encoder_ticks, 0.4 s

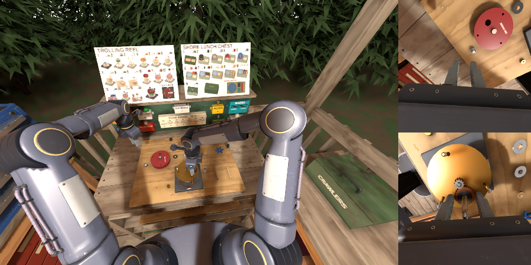R joints -10 41 24 104 -40 57 -17, 414 -29 116, 0 0 -100, 97 -25 0, 44. L joints 1 38 1 71 -22 72 -33, 565 263 184, 0 0 -100, -64 -77 0, 21. Torso joints 567. Base. Camera 55 -10 724, 71 -10 -70, -14 -99 0
1932,2511,2323,3233,1588,2691,1859,44,2064,2481,2064,2861,1795,2863,1672,21,567,0,0,2048

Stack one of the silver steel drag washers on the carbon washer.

1931,2499,2331,3227,1599,2709,1853,44,2064,2480,2064,2862,1795,2863,1672,21,567,0,0,2048
